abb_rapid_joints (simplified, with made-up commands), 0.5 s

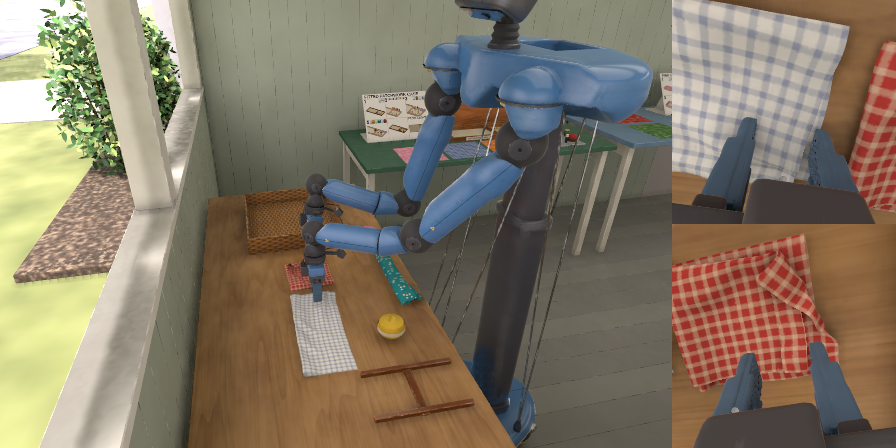R joints 11 9 102 7 -104 -9, 506 -270 91, 14 9 -99, 1 -100 -9, 40. L joints -35 31 56 -1 -88 31, 521 -81 21, 0 3 -100, -6 -100 -3, 43. Torso joints 723. Base. Camera 700 1114 929, -18 -86 -48, -98 21 -2
T_ROB_R: MoveAbsJ [10.8,8.8,101.8,6.9,-103.6,-9.0], v10, fine, tool0;
T_ROB_R: g_MoveTo 39.7;
T_ROB_L: MoveAbsJ [-34.6,31.4,55.8,-1.5,-88.3,31.1], v10, fine, tool0;
T_ROB_L: g_MoveTo 42.9;
Set_torso [722.9];
Set_base [0.0,0.0,0.0];

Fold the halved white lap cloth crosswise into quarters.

T_ROB_R: MoveAbsJ [10.8,8.9,101.6,6.9,-103.5,-9.0], v10, fine, tool0;
T_ROB_L: MoveAbsJ [-34.6,31.6,53.7,-1.5,-86.3,31.2], v20, fine, tool0;
Set_base [-0.1,-0.2,0.0];
